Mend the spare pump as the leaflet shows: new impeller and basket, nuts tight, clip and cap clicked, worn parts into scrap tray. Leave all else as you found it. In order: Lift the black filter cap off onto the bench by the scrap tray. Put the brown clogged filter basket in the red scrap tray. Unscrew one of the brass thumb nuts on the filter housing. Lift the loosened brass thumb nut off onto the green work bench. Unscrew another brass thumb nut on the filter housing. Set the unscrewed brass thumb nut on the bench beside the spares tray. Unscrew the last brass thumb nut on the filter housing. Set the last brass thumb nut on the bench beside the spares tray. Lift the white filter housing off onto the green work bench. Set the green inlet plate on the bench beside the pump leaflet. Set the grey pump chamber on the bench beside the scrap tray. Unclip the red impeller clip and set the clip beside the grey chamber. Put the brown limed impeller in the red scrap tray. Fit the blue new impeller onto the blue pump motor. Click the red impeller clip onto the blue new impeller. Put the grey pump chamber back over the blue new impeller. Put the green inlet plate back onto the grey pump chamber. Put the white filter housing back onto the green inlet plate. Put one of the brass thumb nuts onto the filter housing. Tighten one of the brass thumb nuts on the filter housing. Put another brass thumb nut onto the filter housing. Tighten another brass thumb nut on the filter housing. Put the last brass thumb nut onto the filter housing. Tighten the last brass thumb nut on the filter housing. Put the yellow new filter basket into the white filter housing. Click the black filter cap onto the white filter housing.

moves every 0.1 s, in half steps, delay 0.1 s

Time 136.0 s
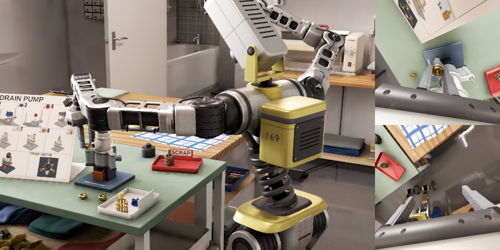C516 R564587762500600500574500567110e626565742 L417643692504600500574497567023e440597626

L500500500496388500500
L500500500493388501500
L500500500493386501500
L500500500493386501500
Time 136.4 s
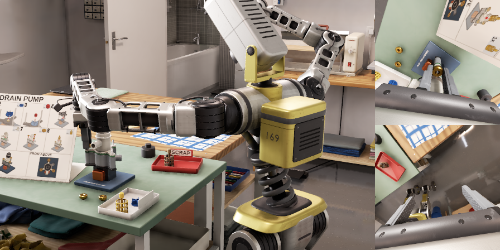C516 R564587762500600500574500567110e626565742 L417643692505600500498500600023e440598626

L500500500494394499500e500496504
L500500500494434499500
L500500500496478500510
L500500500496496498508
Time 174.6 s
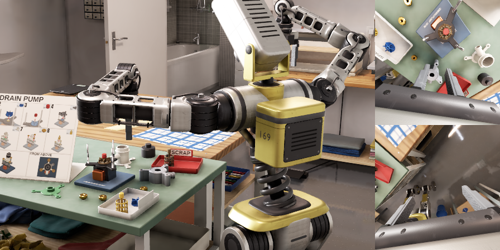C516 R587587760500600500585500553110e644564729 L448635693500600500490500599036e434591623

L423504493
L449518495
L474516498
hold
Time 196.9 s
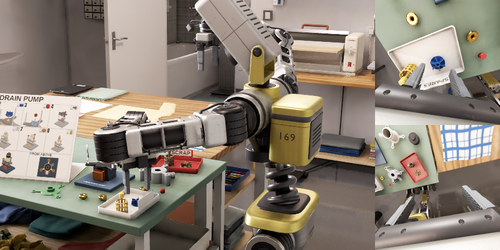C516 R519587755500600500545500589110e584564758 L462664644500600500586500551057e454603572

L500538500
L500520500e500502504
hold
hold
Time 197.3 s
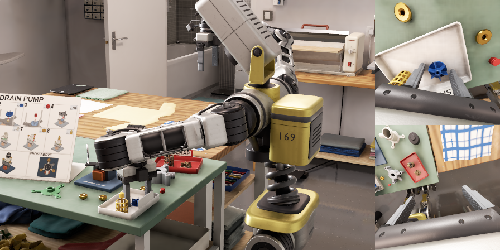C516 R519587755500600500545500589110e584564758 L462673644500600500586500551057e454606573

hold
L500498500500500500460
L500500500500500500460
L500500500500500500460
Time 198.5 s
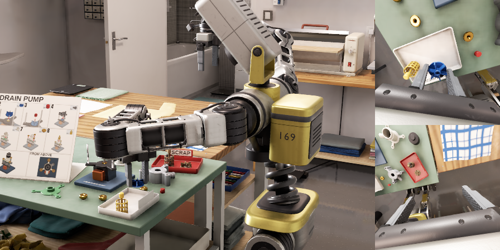C516 R519587755500600500545500589110e584564758 L462656644500600500586500551041e454599572

hold
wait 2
B500500495
B500500480
R502500501 B500500463
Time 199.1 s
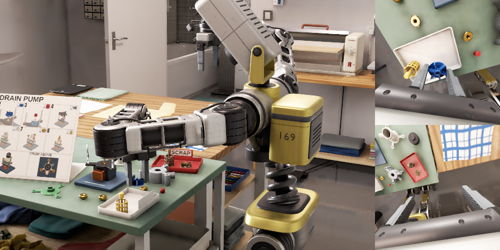C516 R520587755500600500546500589110e584564758 L462656644500600500586500551041e454599572

B500500451
R504500502 L501500503 B500500449
B500500458
L500500500 B500500476
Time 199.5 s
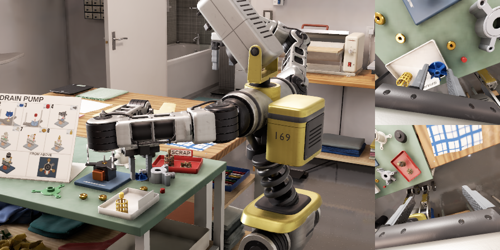C516 R536587760500600500557500582110e601565754 L464656658500600500592500539041e446599588

R496500498
L499500497
hold
hold
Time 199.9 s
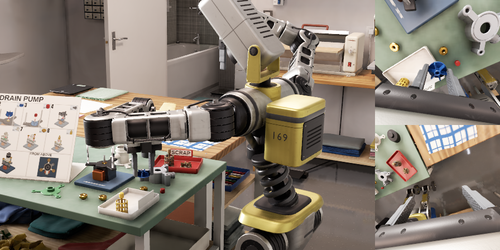C516 R541587761500600500561500580110e606564752 L465657662500600500594500535041e444599593

hold
L489480508
L478460518
L467440531
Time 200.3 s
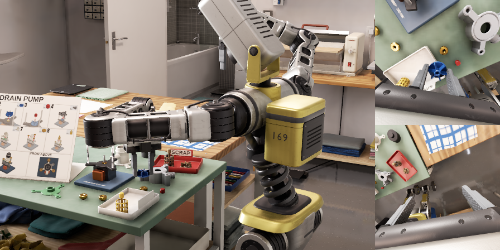C516 R541587761500600500561500580110e605564752 L464655662500600500594500535041e444598593

L459428538
L448430546
L439442552
L430462561
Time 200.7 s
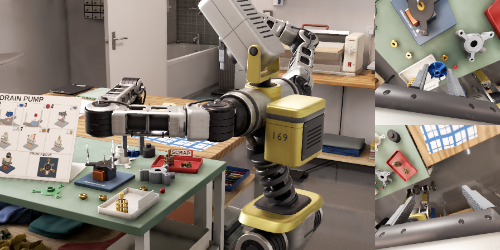C516 R541587761500600500561500580110e605564752 L455641670500600500594500535041e444592599

L425478566
L423486567
L427490562
L443506548
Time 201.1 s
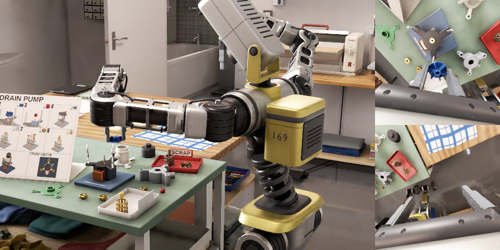C516 R541587761500600500561500580110e605564752 L439634684501600500594499535041e446589613

L462518532
L481518515
L494508504
hold
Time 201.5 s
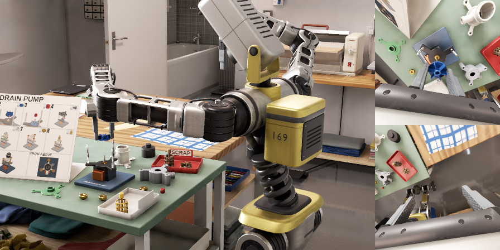C516 R541587761500600500561500580110e605564752 L431636692500600500594500535041e448590622

L500500500
L500504500
L500518500
L498536499
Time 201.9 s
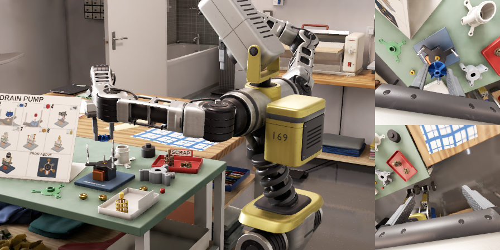C516 R541587761500600500561500580110e605564752 L430636692500600500594500535041e448590622

L498546499
L500546500
L500538500
L500530500
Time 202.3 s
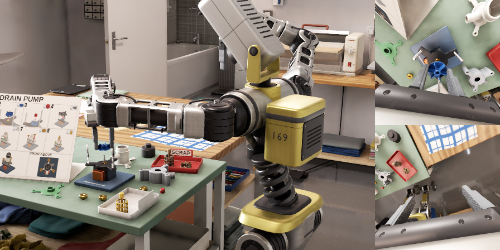C516 R541587761500600500561500580110e605564752 L430645692500600500594500535041e448594622

L500522500
L500518500
L500520500
L500526500
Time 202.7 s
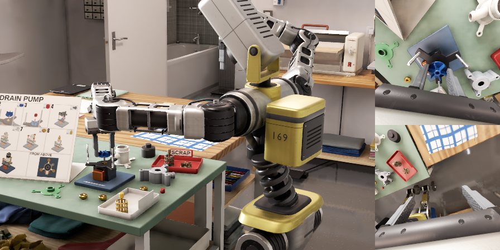C516 R541587761500600500561500580110e605564752 L430651692500600500594500535041e448597621

L500526500
L500520500
L500512500
hold
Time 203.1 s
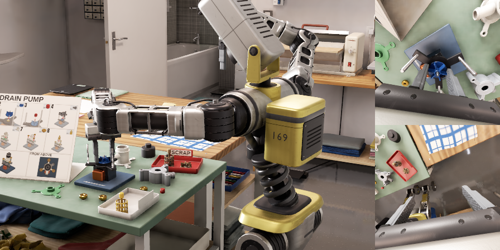C516 R541587761500600500561500580110e605564752 L430656692500600500594500535041e448599621

hold
L500502500498500499516
hold
hold
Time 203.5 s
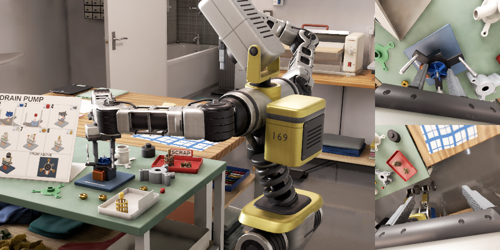C516 R541587761500600500561500580110e605564752 L430656692500600499594500535056e448599622

hold
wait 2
L500482500
L500462500
L500444500
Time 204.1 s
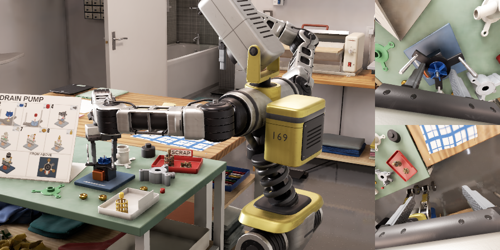C516 R541587761500600500561500580110e605564752 L430655692500600499594500535057e448599622

L500434500
L500432500
L503436499500500500479
L520444492
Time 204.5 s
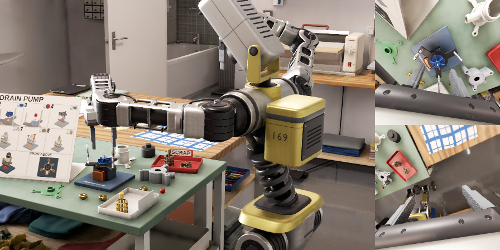C516 R541587761500600500561500580110e605564752 L430642692500600500594500535057e448592622

L543456481
L564482469
L581506462e488502452
L589518459e490504453
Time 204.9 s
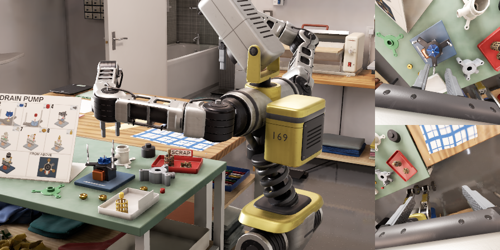C516 R541587761500600500561500580110e605564752 L439633688499600500594501535036e447589617

L590522457
L586528460
L583538463
L575556465
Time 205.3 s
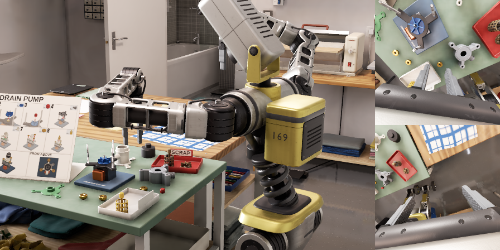C516 R541587761500600500561500580110e606564752 L458637679499600500594501535036e445590608

L566568470
L560572474
L555568474
L544556479
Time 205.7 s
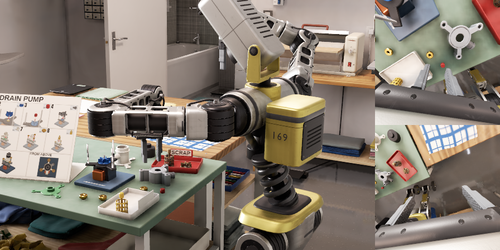C516 R541587761500600500561500580110e606564752 L472649673500600500594500535036e444597606

L531542486
L517524493
hold
hold
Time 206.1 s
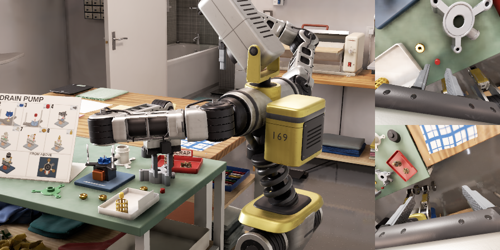C516 R541587761500600500561500580110e605564752 L480660669500600500594500535036e445602606

hold
L497520501
L497538501
L500548500
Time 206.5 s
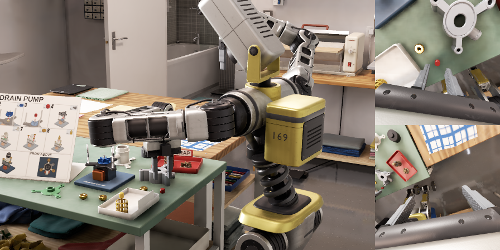C516 R541587761500600500561500580110e606564752 L480663669500600499594500535036e445603606

L500548500502500501500
L500542500e502512501
L500530500e502510501
L500514500e501508498
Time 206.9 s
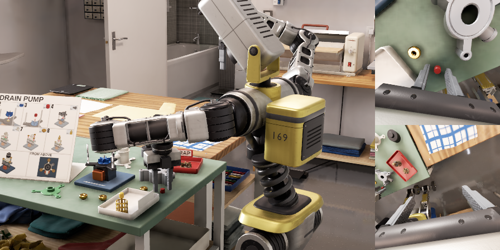C516 R541587761500600500561500580110e606564752 L480673669500600500594500535036e445607606

Le500500500
L500500500
hold
L500500500500500500464
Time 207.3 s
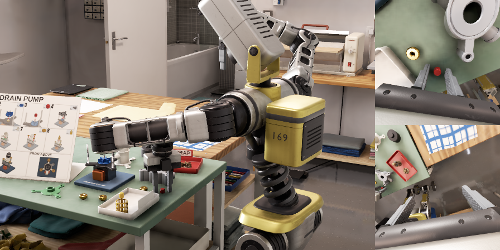C516 R541587761500600500561500580110e605564752 L480674669500600500594500535036e446608606

hold
hold
hold
L500496500
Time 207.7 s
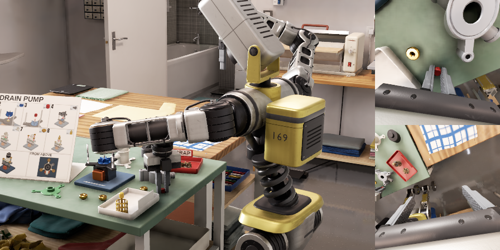C516 R541587761500600500561500580110e605564752 L480674669500600500594500535015e446608606

L500480500
L500460500
L500444500
L496436503
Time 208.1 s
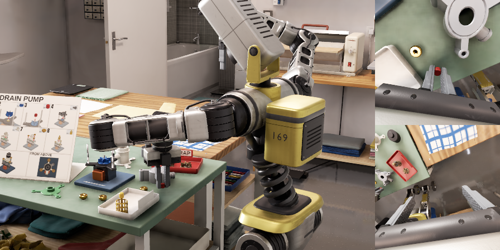C516 R541587761500600500561500580110e605564752 L480668669500600500594500535015e445606606

L482436509
L466438515
L449436522
L439434528
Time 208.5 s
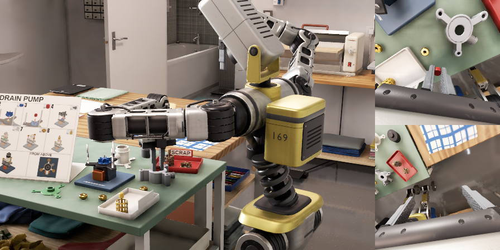C516 R541587761500600500561500580110e605564752 L475654671500600500594500535015e444599605

L436434531
L433438532
L428450534
L422462537
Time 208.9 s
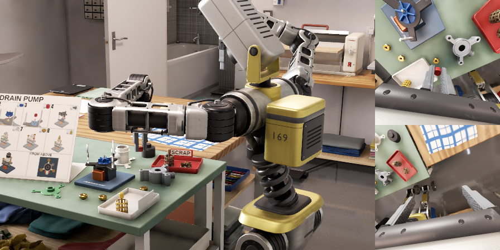C516 R541587761500600500561500580110e605564752 L460640678500600500594500535015e444592607

L416476539500500500500
L413484542
L414488540
L420492536
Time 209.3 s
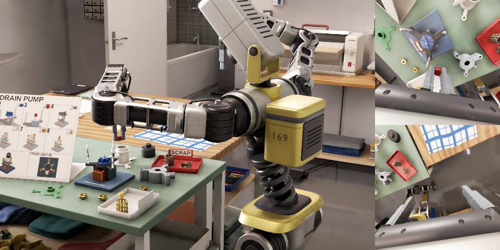C516 R541587761500600500561500580110e605564752 L442634686501600500594499535015e446590614

L440506526
L463518517
L480516508
L492508503
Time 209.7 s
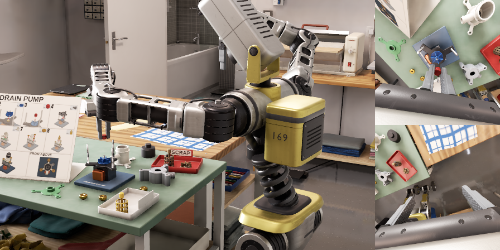C516 R541587761500600500561500580110e605564752 L430636691501600500594500535015e448589622

hold
hold
L502518501
L504536502
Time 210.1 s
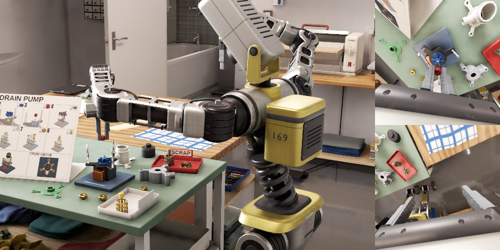C516 R541587761500600500561500580110e605564752 L430637692500600500594500535015e448590622

L502546501
L500546500
L500538500
L500528500
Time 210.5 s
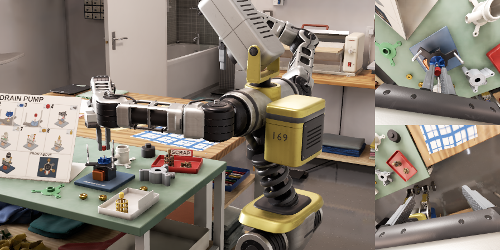C516 R541587761500600500561500580110e605564752 L430646692500600500594500535015e448594622

L500522500
L500518500
L500514500
L500512500
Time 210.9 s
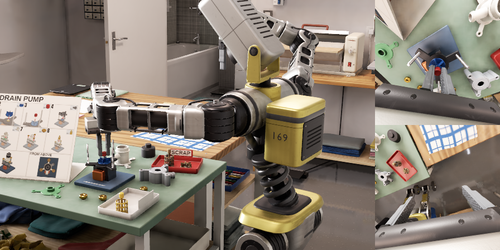C516 R541587761500600500561500580110e605564752 L430651692500600500594500535015e448596622

L500506500
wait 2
L500508500
L500514500
L500518500
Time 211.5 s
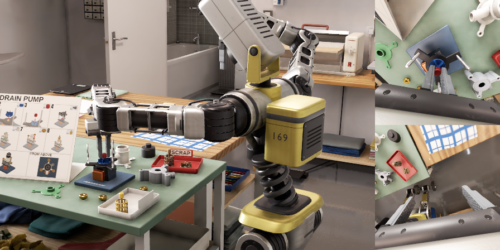C516 R542587761500600500561500580110e605564752 L430652692500600500594500535015e448597622

L500524500
hold
hold
L500516500
L500508500
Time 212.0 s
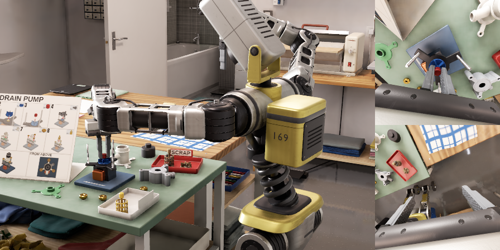C516 R542587760500600500561500580110e605564752 L430652692500600500594500535015e448597622

L499502502
L499496502
L499494502
hold
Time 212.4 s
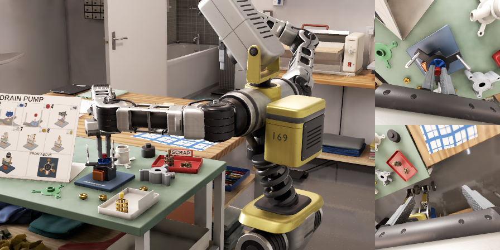C516 R541587761500600500561500580110e605565752 L430652692500600500594500535015e448597622

hold
L499494502502500501516
hold
hold
hold
